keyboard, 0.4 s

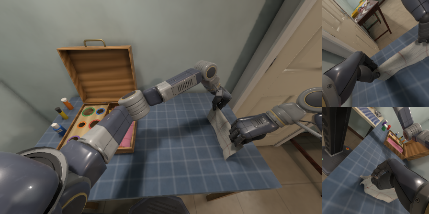R 305 418 207, 0 100 0, -100 0 -4, 0, tips 16 43 123, 22 56 125, 4 55 124, -13 51 122, -28 53 109. L 286 425 401, 1 100 -1, -100 1 -8, 0, tips 15 -37 125, 21 -51 126, 4 -49 127, -13 -47 122, -28 -90 109. Base. Head 14 46. Camera 532, 0 72 69, 100 0 0

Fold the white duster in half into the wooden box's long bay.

R> a15 r38 L> a14 r41 w2 q1
